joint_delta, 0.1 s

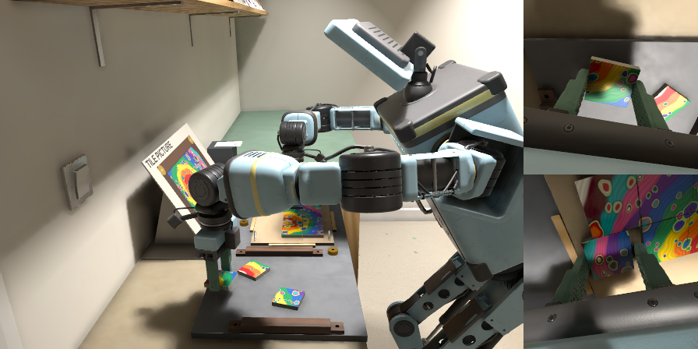R joints 113 34 -84 113 87 -87 -101, 453 -90 44, 1 14 -99, -1 99 14, 58. L joints 136 47 -115 78 -76 80 15, 595 363 62, 0 0 -100, -21 -98 0, 54. Torso joints 374. Base. Camera 410 1130 558, 11 -94 -33, -99 -9 -5

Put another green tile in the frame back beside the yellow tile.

R500485500493497500508500 L512493510538500511391490 B500500500
